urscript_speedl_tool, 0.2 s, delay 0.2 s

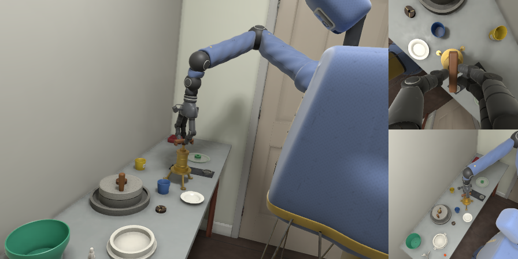R -7 356 1193, -4 100 2, -53 -4 85, 17, tips 0 -20 176, 15 18 178, -15 20 177. Base. Camera 579, 3 25 97, 99 -11 0

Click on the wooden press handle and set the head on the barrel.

speedl(in_tool([-0.003, -0.003, 0.017, 0.09, -0.07, 0.00]), a=5)
rq_move(177)
set_thumb([0.000, -0.084, 0.005])
set_index([0.000, 0.081, 0.000])
set_middle([0.000, 0.076, 0.005])
set_base([0.000, 0.000, 0.00])
